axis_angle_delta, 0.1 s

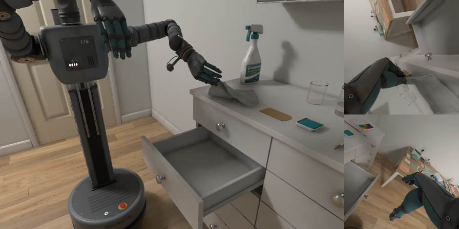R 444 65 1096, 0 0 -100, 100 0 0, 96, tips 15 -12 123, 21 106 124, 4 106 125, -13 107 122, -28 104 102. L 425 431 934, 44 73 -52, -78 60 20, 0, tips 15 -42 126, 21 -54 127, 4 -50 127, -13 -47 122, -28 -49 110. Camera 1058 -113 1196, -79 43 -44, 50 87 -3

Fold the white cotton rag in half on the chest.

right rotation: 0.70 -0.71 -0.08 0.1
left position: 0.2 -1.0 -0.6; rotation: 0.20 0.69 -0.69 8.0; gripper: 0.0; thumb: 0.1 -1.0 -0.2; index: 0.0 0.8 -0.3; middle: 0.0 0.3 -0.3; ring: 0.0 -0.1 0.0; little: 0.0 0.0 0.0
